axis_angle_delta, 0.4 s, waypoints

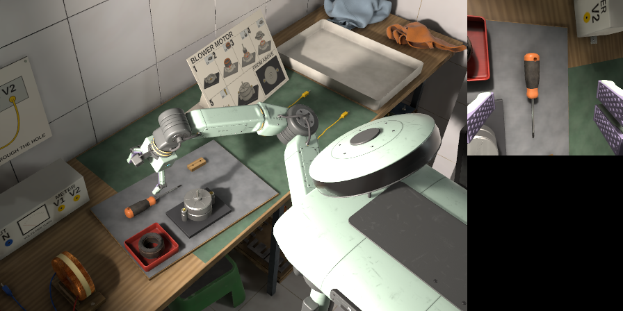R 710 176 1049, 41 19 -89, 91 -4 41, 101. Base. Camera -247 676 2148, 54 -47 -70, -65 -76 0

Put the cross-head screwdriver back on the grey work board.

done
